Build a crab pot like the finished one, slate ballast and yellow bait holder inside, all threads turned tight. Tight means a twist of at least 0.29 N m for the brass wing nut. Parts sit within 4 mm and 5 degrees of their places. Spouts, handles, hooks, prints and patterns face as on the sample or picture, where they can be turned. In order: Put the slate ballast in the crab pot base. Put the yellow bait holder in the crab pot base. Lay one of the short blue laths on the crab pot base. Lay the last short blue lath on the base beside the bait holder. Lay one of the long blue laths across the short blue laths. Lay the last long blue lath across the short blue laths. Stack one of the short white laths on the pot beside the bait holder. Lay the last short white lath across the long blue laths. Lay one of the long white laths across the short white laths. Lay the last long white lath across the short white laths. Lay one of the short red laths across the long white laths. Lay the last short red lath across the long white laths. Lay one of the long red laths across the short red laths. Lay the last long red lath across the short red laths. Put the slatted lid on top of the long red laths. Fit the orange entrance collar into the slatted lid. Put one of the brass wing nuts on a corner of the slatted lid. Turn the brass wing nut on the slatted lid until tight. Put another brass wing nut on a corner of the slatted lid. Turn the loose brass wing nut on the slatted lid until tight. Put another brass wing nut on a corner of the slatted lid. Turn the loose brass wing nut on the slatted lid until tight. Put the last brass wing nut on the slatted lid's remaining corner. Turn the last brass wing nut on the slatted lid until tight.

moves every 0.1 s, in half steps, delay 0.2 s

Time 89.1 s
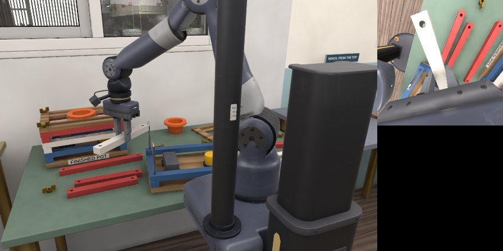C520 R447587471500600499409500542026e509481445

R567474558503432499500
R557494551501442498500
R537514533500462500500
R518528514500482500500
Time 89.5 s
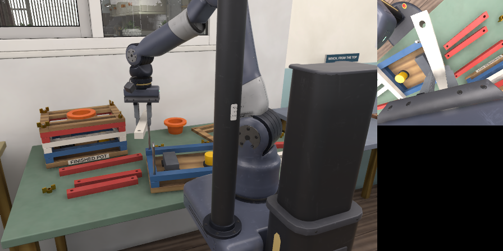C520 R461580484500600500400500492026e521478445

R507520504
R502506501
hold
hold
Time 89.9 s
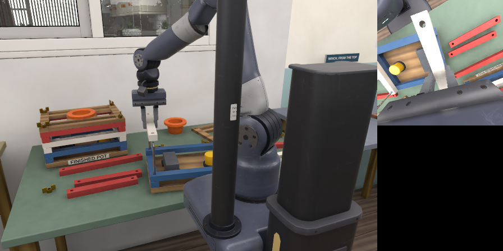C520 R465584488500600499402500479026e521478448

R502502501
R502506501
R503510499
R503510499
R501510498
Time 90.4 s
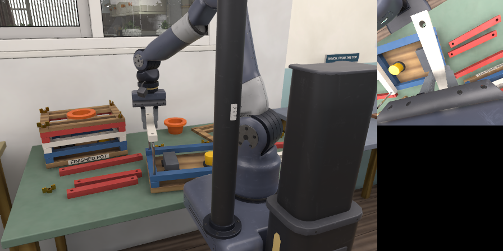C520 R464585488500600499402500479026e520478448

R501510498
R502510501
R502510501
R502508501
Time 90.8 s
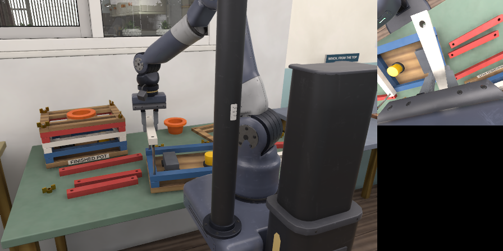C520 R464587487500600499402500479026e519479449

R503510499
R503510499
R503508499
hold
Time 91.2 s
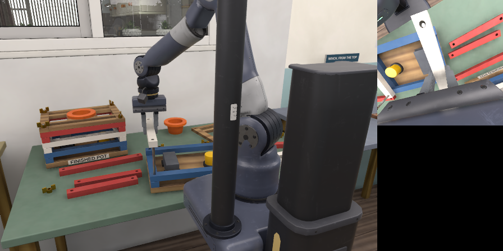C520 R465590488500600499402500479026e518479450

hold
R502500501
R500514500
R500532500
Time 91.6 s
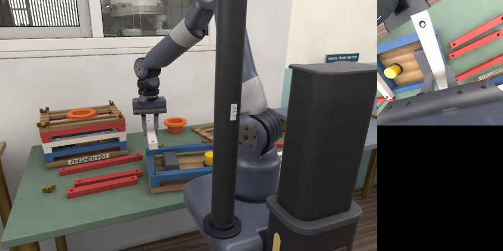C520 R465591487500600500402500479026e517479450

R503556499
R503574499
R503578499
R502570501
